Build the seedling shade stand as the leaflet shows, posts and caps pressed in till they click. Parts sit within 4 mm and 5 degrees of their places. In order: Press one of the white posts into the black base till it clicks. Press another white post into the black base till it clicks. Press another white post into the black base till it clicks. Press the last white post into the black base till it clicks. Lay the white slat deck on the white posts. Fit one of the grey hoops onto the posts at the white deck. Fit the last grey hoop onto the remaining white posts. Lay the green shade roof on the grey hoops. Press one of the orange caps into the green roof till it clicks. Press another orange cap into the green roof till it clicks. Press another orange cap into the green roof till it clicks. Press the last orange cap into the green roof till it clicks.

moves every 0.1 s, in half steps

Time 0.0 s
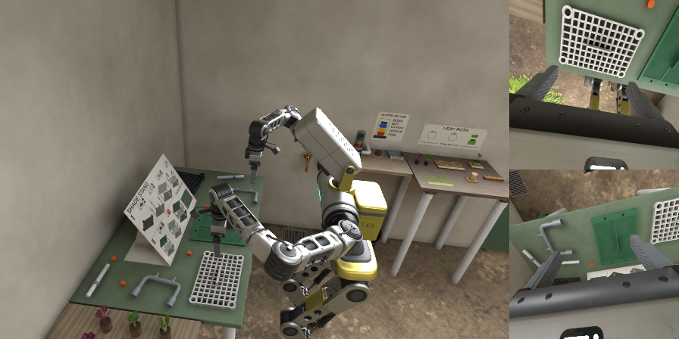C534 R508706544500600500492500400110e546662605 L479721456500600500508500600110e525677402

L500500500500500500460
R498496502497506496500 L499494496502486500460
R499492504491514493500 L498484490504466499460
R493488509484524491500 L493470483506442499460
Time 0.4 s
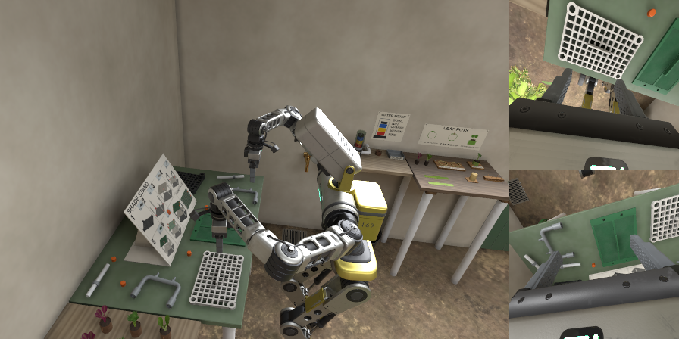C534 R508705544503600495485496401110e546663605 L479718455500600502491498600053e526677401

R486484515480534489500 L488456480505424495460
R479484520478540490500 L484448478505416491487
R474486523478544492500 L480446479504414487500
R470488524479546494500 L480448477502412487500e499472516
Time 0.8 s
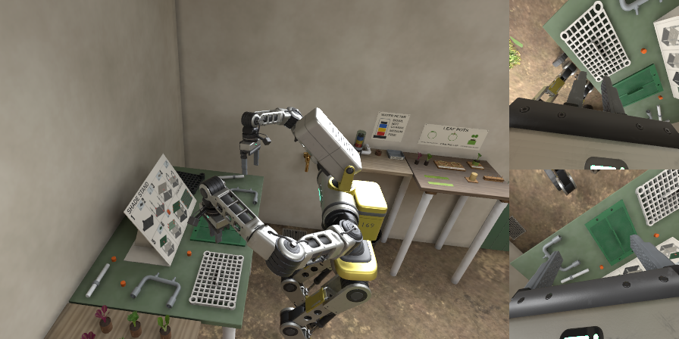C534 R503702549506597478455483412110e549666610 L475707450505600507434498575025e527673402

R468490524477544496500 L481454475500412486500e501470516
R468494528477542498500 L483460472498412486500
R466496528476540500500 L483468471496412487500
R466498528476538500500 L484476466494412489500
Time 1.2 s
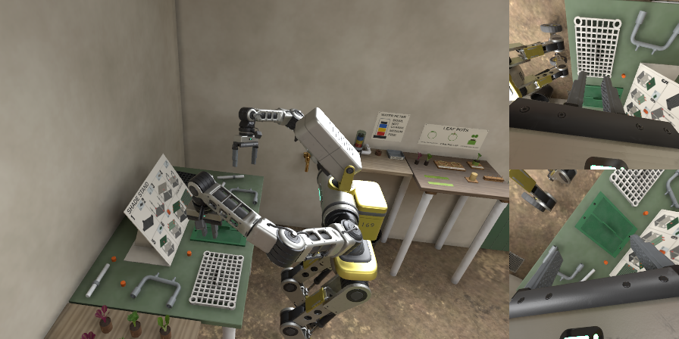C534 R496701555498592460431470434110e553670615 L472699444510599510402508520025e526668405

R466498528476536500500e526516522 L487482462492410491500
R469500530473536499500 L489490457492410491500
R471502529473534499500 L490496455492410491500
R471506533471532499500 L493506450491410493500e515496483
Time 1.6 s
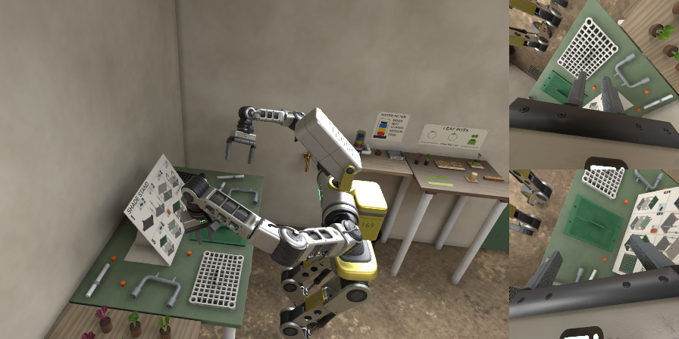C534 R489701561486583445417461461110e559675620 L469697435510599510412513455025e527667405

R471506533471530499500 L495512448489410496500e521496478
R474506535471528497500 L498516443489410498500e522502472
R474508535469526495500 L498522441492412499500e525504469
R474510539468526493500 L499530435492412501500e530514462
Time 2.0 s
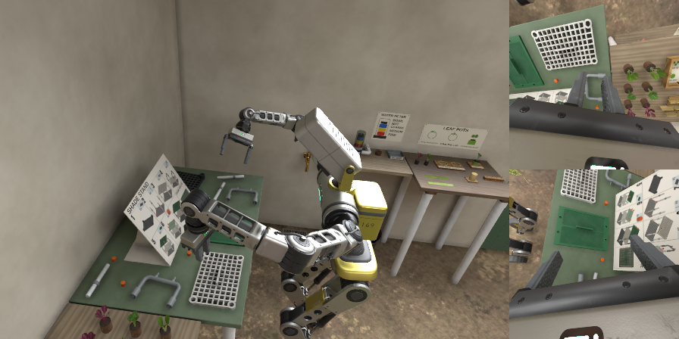C534 R483703569476569432410458489110e564681624 L469702422505600508459510409025e532667399

R477512541468526491500 L502534433492412503500e532516460
R477512543466524490500 L506540428492412503500
R477514545466524490500 L507546426495414505500
R478516548465524488500 L507552424495414509500
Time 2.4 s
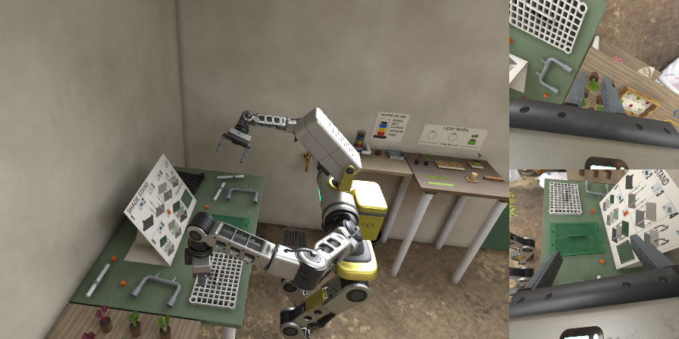C534 R478705578467553422407465516110e567687627 L470711407497600504522505402025e539671390

R480518550465522484500 L508556419498416511500
R481520554462522482500 L512560415498418511500
R482524558462522480500 L513566412500418512500
R482528562461520476500 L514568414500422514500
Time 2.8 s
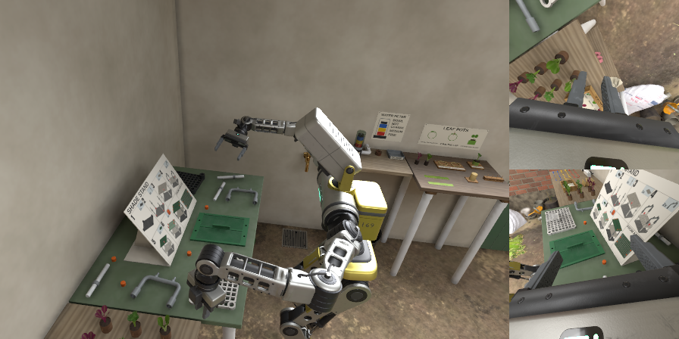C534 R474710590460535415408486538110e568692628 L472724388487599499573509433025e549680381

R481530566461520472500 L514568414500428514500
R480532571460520470500 L514570416502432514500
R482534574460522468500 L514570416503434516500
R483536576459522464500 L516572416503436516500
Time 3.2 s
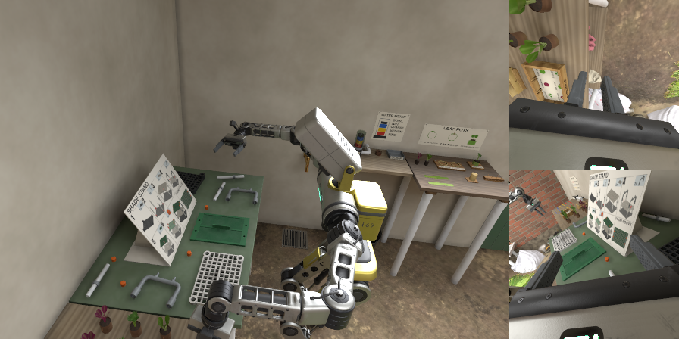C534 R471717606453519414416521551110e564697626 L475739370479597492595519476025e558688376

R481536576461522464500 L516572416505438515500
R480530562469522471500 L514574418505440517500
R487518541480520479500 L513574421505440517500
R494506521490512488500 L512564431507444515500
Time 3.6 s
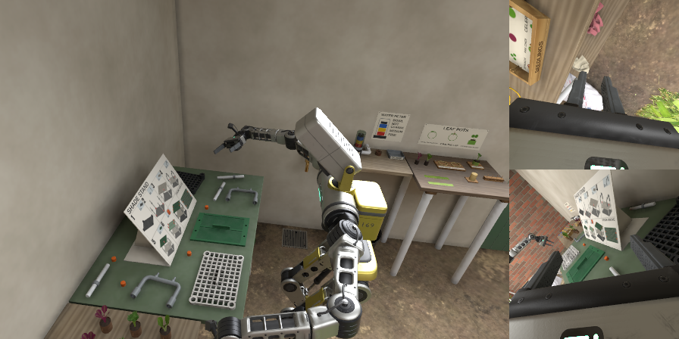C534 R467722617443512418431547555110e558702623 L479755353472595485593530521025e564694374

R497502509 L510550450506454513500
L503530473503470508500
L500512490501486504500
hold
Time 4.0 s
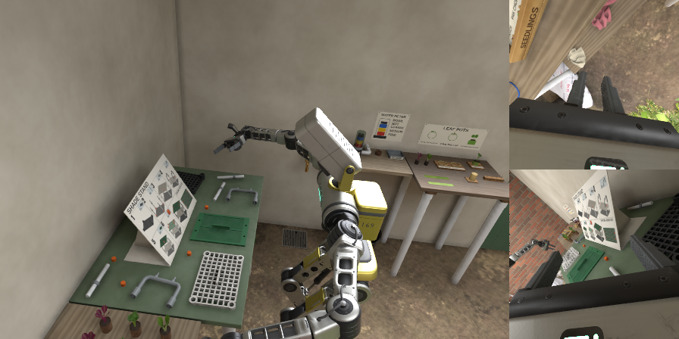C534 R467722618443512419432548555110e558702623 L479761348471594481586535539025e565695374

hold
hold
R498496500e500492498 L500494500
R500484500e500478500 L500484500e498486500
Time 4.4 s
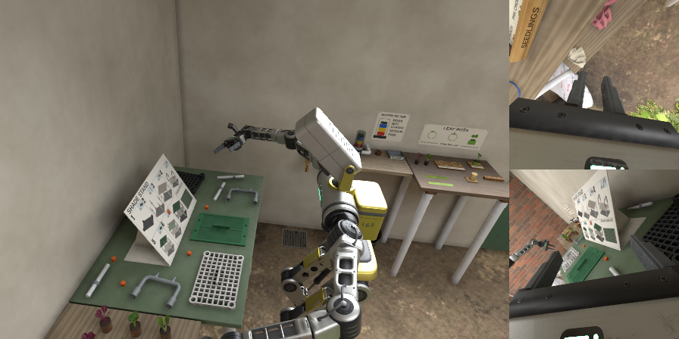C534 R467722618443512419432548555110e557702623 L479760348470594481586535538025e565695373

R500470500e500466500 L500470500e498470500
R500456500e502460502 L500456500e500462500
R500458500e502462502 L500456500e502466498
R500464500e502468500 L500464500e500470498
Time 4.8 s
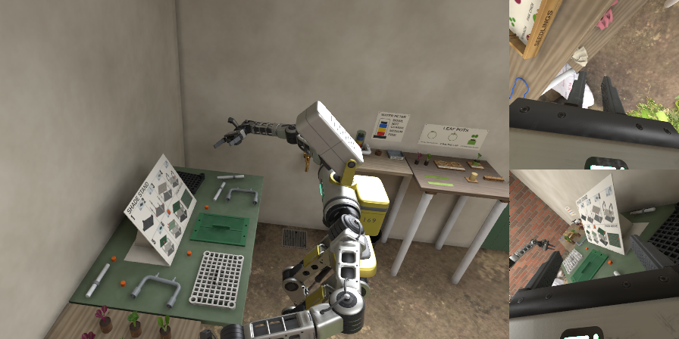C534 R467713618443512419432548555110e558694623 L479751348470594481586535538025e565688373

R500468500e502470500 L500470500e498470500
R500470500e502468500 L500468500e498468500
R500472500e500468500 L500470500e500468498
R500470500e500470500 L500470500e500468498
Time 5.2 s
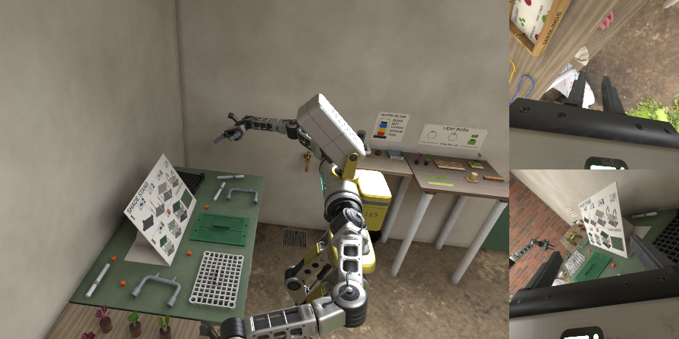C534 R467706618443512419432548555110e558687623 L479744348471594481586535538025e565682373

R500470500e500470500 L500470500e500468498
R500470500e502468500 L500470502e500468498
R500468500e502468500 L500470502e500468498
R500466500e502466500 L500468500e498468500
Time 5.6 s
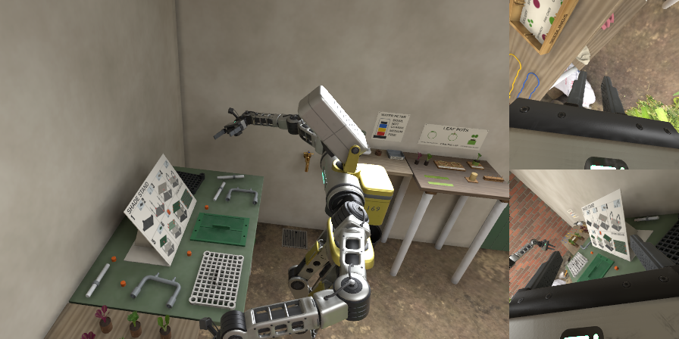C534 R467700618443512419432548555110e558680623 L479738348470594481586535538025e565675373

R500468500e500468500 L500468498e500468498
R500470500e500470500 L500470500e500468498
R500482500e498474498 L500480500e498468500
Re495486497 Le498482500
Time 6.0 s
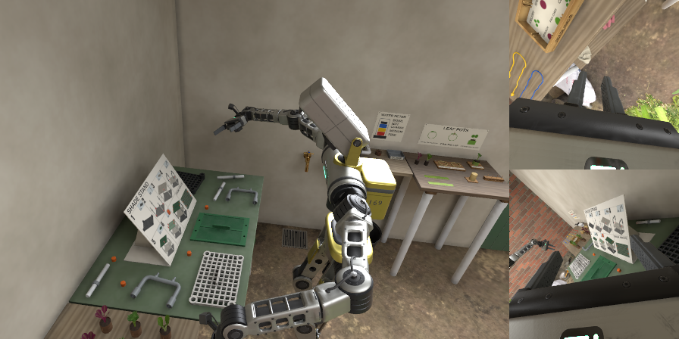C534 R467694618443512419432548555110e558674623 L479732348471594481586535538025e565668373

hold
hold
hold
hold
B503500499
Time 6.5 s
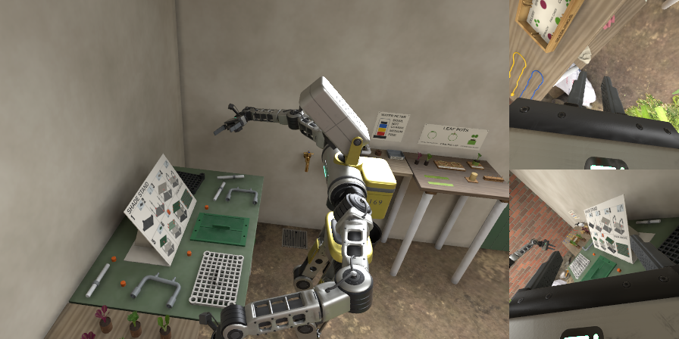C534 R467695618443512419431548555110e557674623 L479733348471594481586535538025e565667373

B512500498
B525500495
B539500493
B551500491
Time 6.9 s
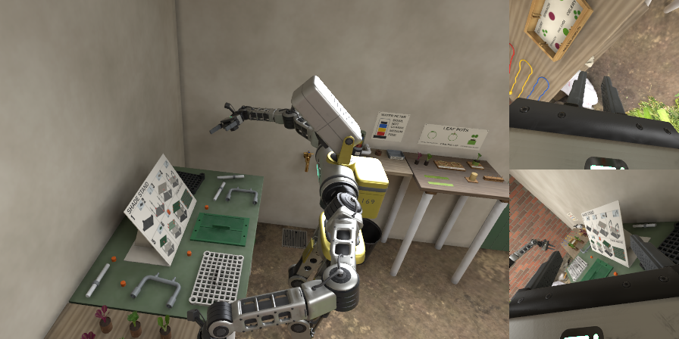C534 R460694620442512420432547556110e549674624 L468732350470594482586535537025e554667375

B558499489
B561499488
B561499488
B557500489
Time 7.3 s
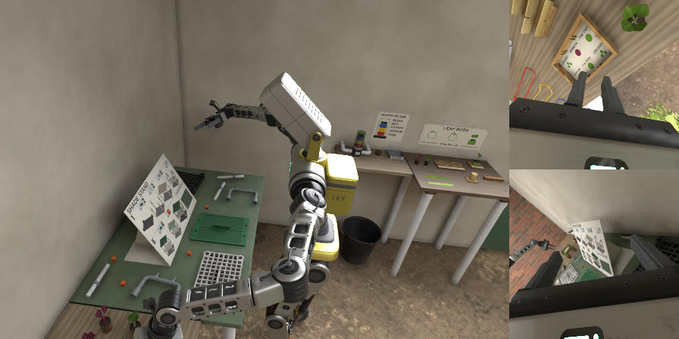C534 R438695628439512422434548558110e528674628 L437732357470594483587535534025e524667379

B550500491
B539500493
B526499495
B512499497
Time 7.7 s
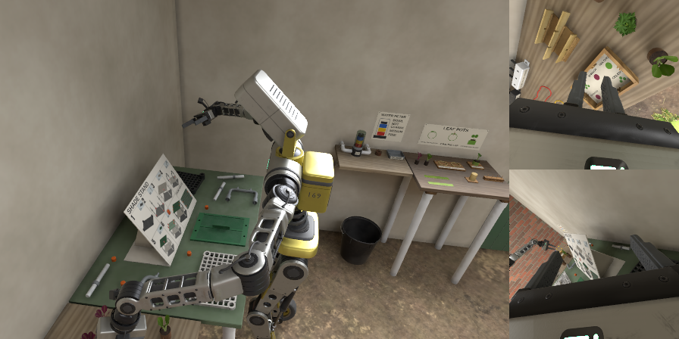C534 R422695633438512423436548560110e513674632 L416733363470594483588534532025e503667382

B501500493
B495501482
R502498501 L500498502 B493500466
R501500504498502501500 B492500452
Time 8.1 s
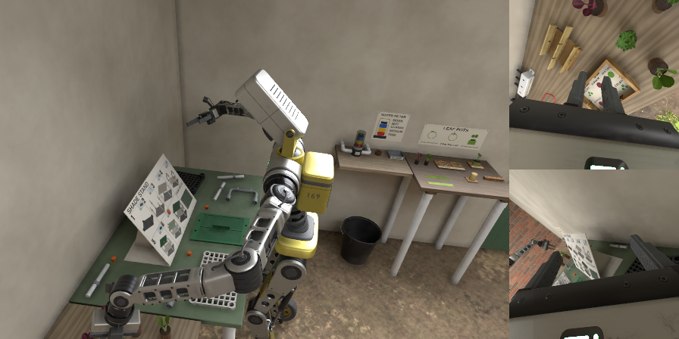C534 R431694639434512426439548563110e521674633 L410733369469594485590534528025e498667385

R504502505 L497498505 B491500441
B490501433
R502498499 L500500500 B489501428
L498500501 B488501428
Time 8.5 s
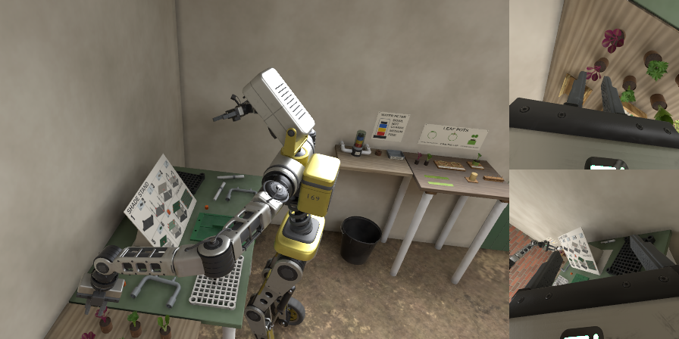C534 R463695658420511441452548574110e551674635 L390733398466594492593535510025e479667395

B488501431
B490501438
B492501448
L500502497 B494500461
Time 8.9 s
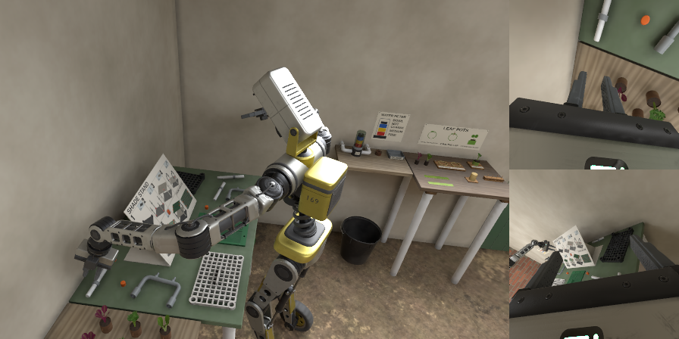C534 R497694670410511457467548581110e579674630 L377732428465594498594535492025e464667409

R496500498 B496500476
L502500496 B498500490
R496500498
R496500498 L500500497
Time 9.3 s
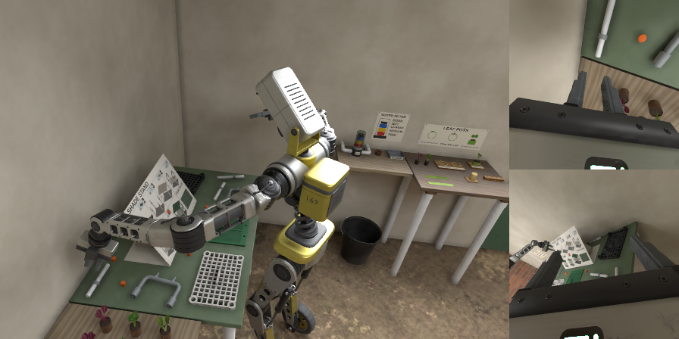C534 R505694671409511461471548583110e585674629 L375733434465594499593534488025e461667412

hold
hold
hold
L497504500
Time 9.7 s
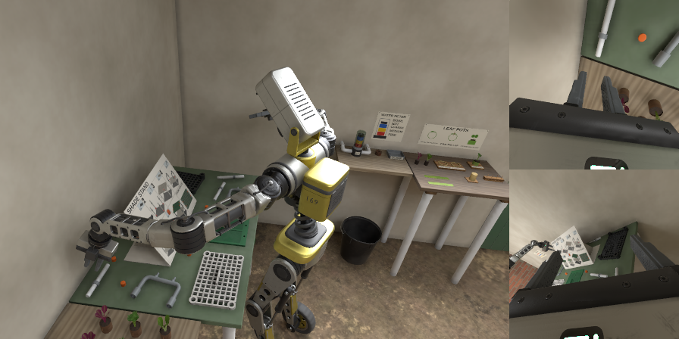C534 R505695671409511461471548583110e585674629 L375732434465594500593535488025e461667412

L491518502500502497500
L483540505501504492500
L478570506501504489500
L475590511499502490500
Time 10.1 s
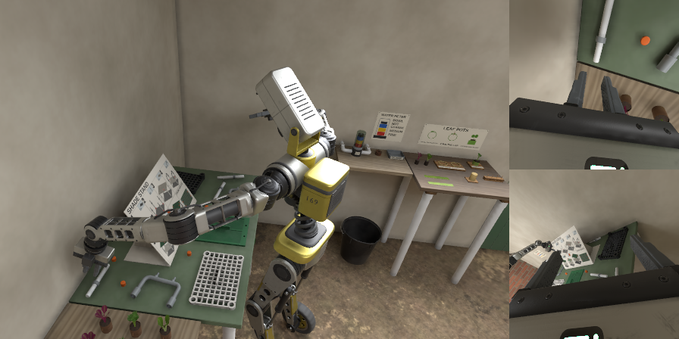C534 R505695671409511461471548583110e585674629 L371743435471596501595529486025e455667419

L470596521499500498500
L465588530501500507500
L471570528501498510500
L482548521499496508500
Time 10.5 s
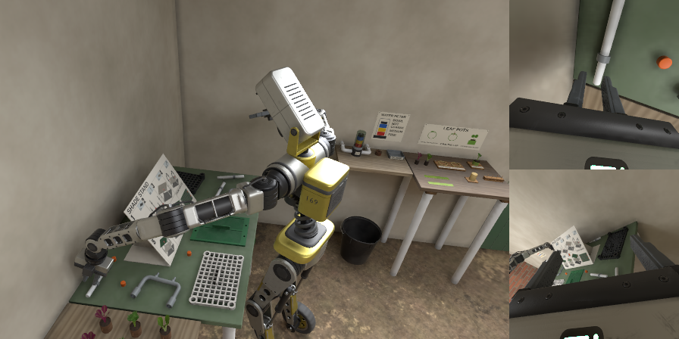C534 R505695671409511461471548583110e585674629 L365761441467595500594532487025e447675432

L492524512500496506500
L498506504500498503500
L500500500
hold
L502502499
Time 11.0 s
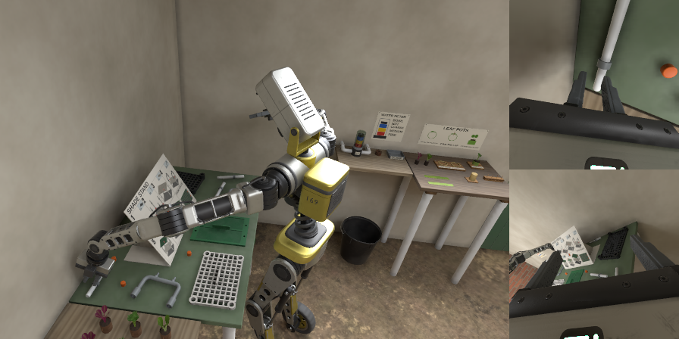C534 R505695671409511461471548583110e585674629 L364763442466594500593534488025e446676434

L508518501
L513532499
L506534500
L496528501
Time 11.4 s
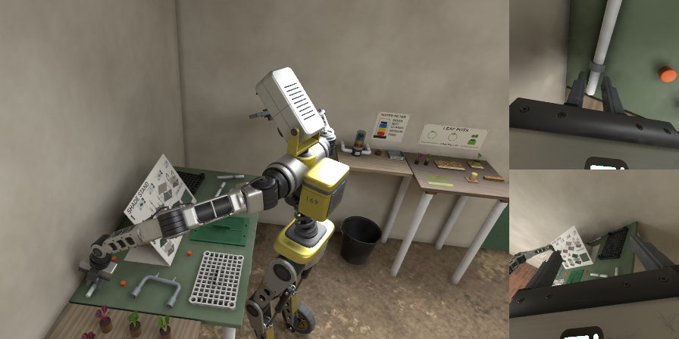C534 R505695671409511461471548583110e585674629 L366768442466594500593534488025e446679435

L494522500
L494516500
L497508500
hold
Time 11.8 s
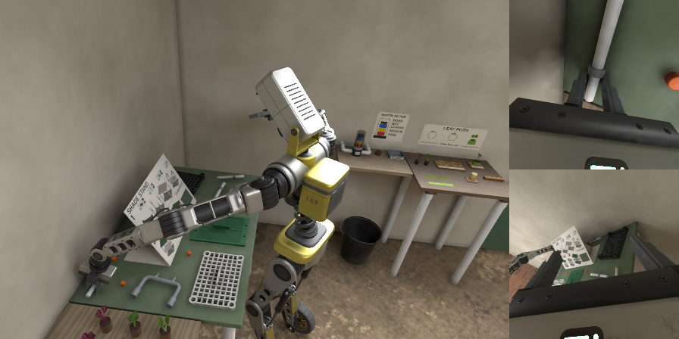C534 R505695671409511461471548583110e585674629 L365771442466594500593534488025e445683438

hold
L500500500500500500475
hold
hold
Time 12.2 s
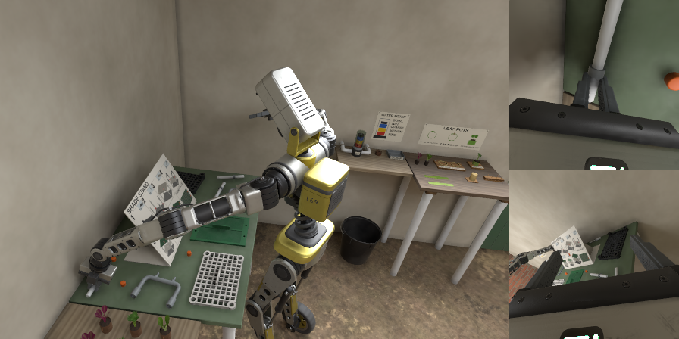C534 R505695671409511461471548583110e585674629 L365771442466594500593534488014e445683438

hold
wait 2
L501472502504498499500
L502440506510496496500
L509412513519492491500
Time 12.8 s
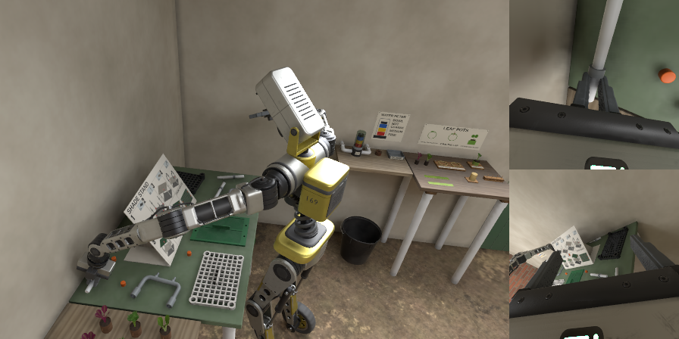C534 R505695671409511461471548583110e585674629 L365763443467594504594533492014e446678434

L514398522528490486500
L518392530532488482500
L522390531535488480500
L525390534537488481500
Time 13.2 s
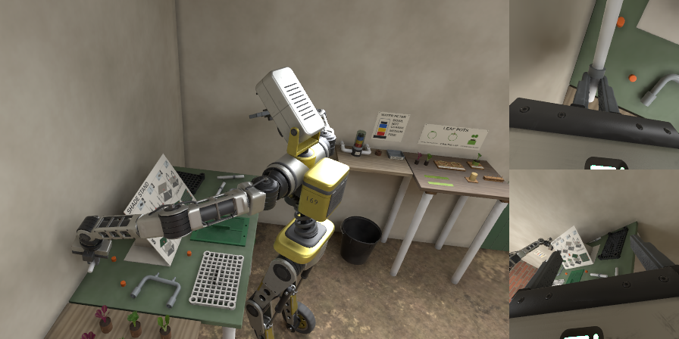C534 R505695671409511461471548583110e585674629 L369740449478595524598521507014e450670426

L526392536538488480500
L529392539537490478500
L531394539536492477500
L534396542537492476500
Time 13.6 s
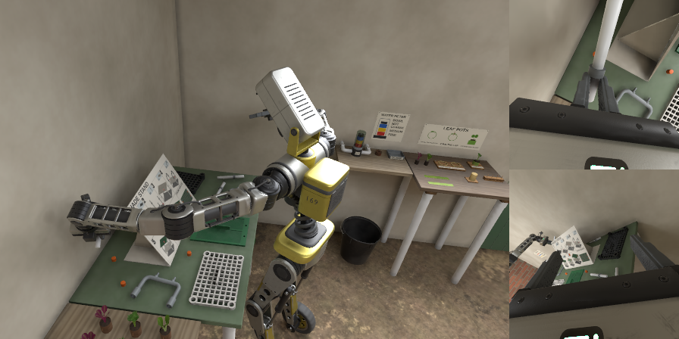C534 R505695671409511461471548583110e585674629 L376717457490587548598502517014e452666422

L535398543537492476500
L537402545536492474500
L538406546536494474500
L538410546536494474500
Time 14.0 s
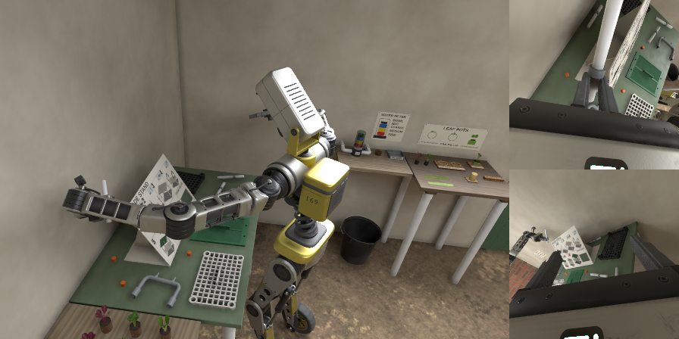C534 R505695671409511461471548583110e585674629 L384696467502572569595478520014e454663421

L539412548534496472500
L541414549533498471500
L541416549533498471500
L542420551532498469500e511494491
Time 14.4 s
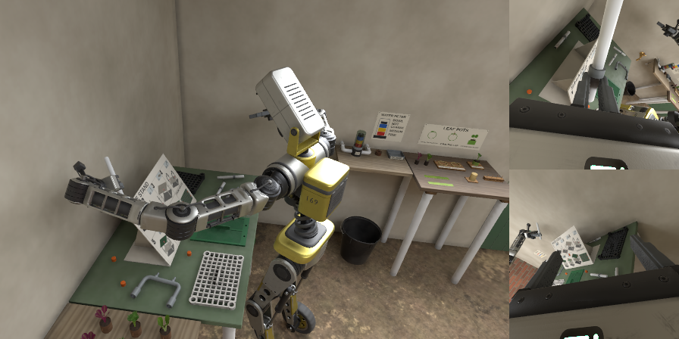C534 R505695671409511461471548583110e585674629 L392677477513552584588454514014e455663420

L543424552530498468500
L542430554532500467500
L542432557531500465500
L541436559529500464500
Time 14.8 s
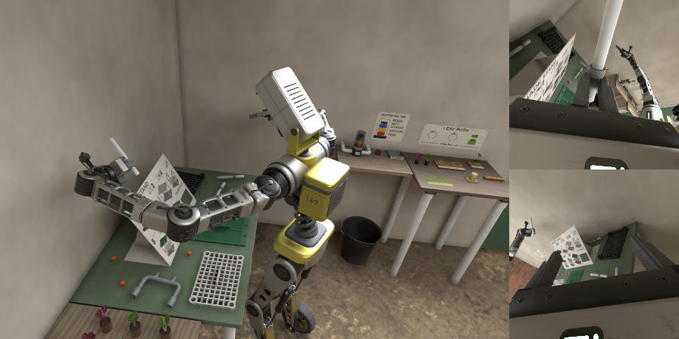C534 R505695671409511461471548583110e585674629 L402662489523527593573432502014e456662418

L543440561528500462500
L541446565527502461500
L538454562525502462500
L523472538516502476500
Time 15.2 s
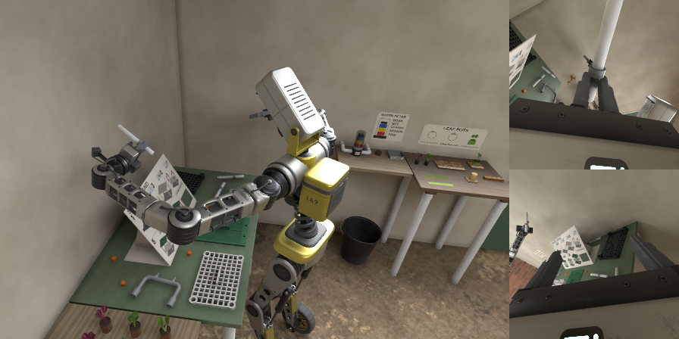C534 R505695671409511461471548583110e585674629 L410651502528503596552415487014e457664417

L508490512
L500500500502500499500
hold
hold
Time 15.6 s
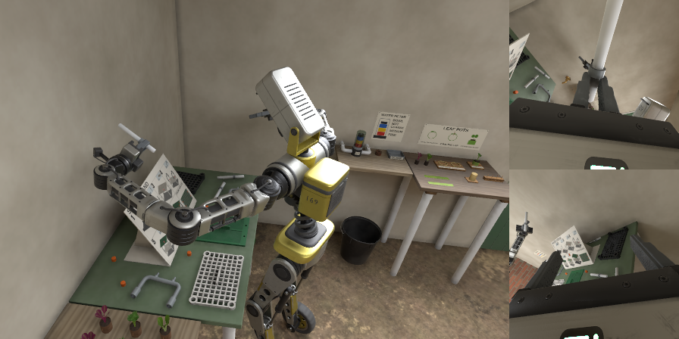C534 R505695671409511461471548583110e585674629 L410651503528501596550415486014e457664416

L518486532508500482500
L533474565520502462500
L538474583523504450500
L535482586520502447500
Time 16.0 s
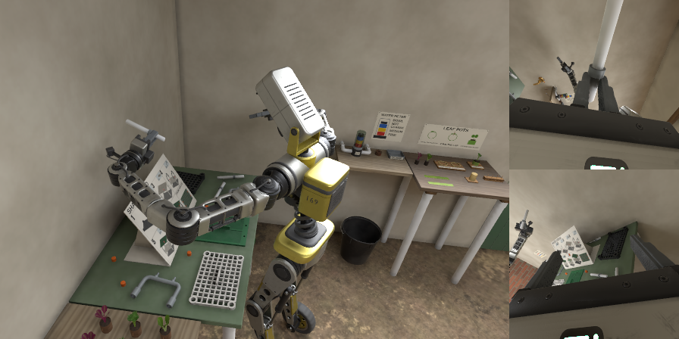C534 R505695671409511461471548583110e585674629 L417646516527481594524407474014e456665417

L534492590518502444500e487498519
L534504593516500443500
L529516597514498443500
L525530598512498441500
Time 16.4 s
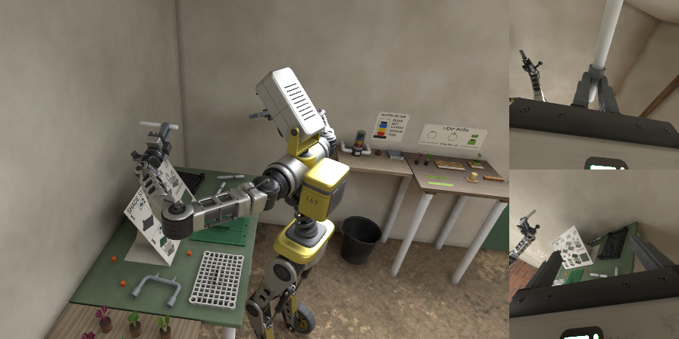C534 R505695671409511461471548583110e585674629 L423648537515461591485408463014e452666423

L521542596510496441500
L518552593507496441500
L514562589504494444500
L510570584504492446500
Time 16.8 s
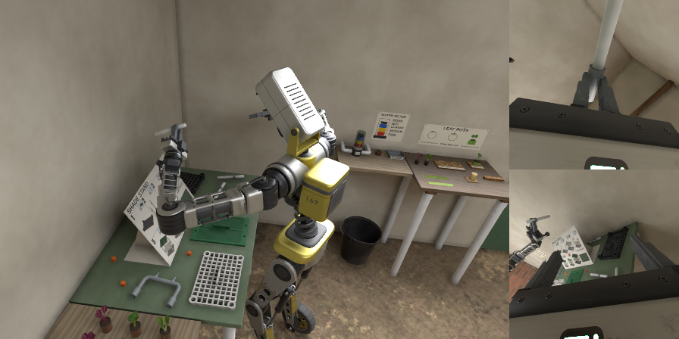C534 R505695671409511461471548583110e585674629 L427660557493455589450424458014e445674436

L507576581502490448500e481554572
L506582577499488450500e487548576
L504588571498488452500e492546576
L503592567499486453500
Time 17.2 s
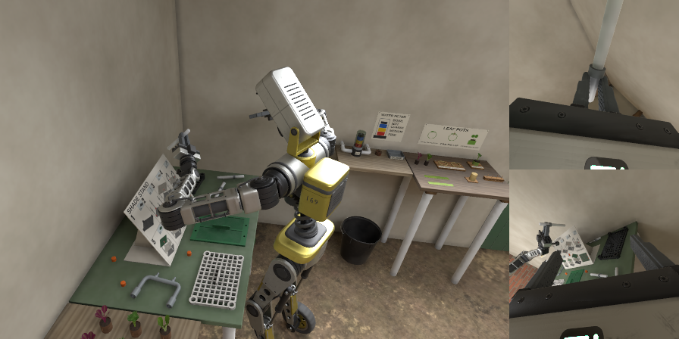C534 R505695671409511461471548583110e585674629 L429678573471462588429447453014e442686452

L503596561497486454500
L505600557497486457500
L502604551498486459500e518552569
L504606547498484459500e524550567
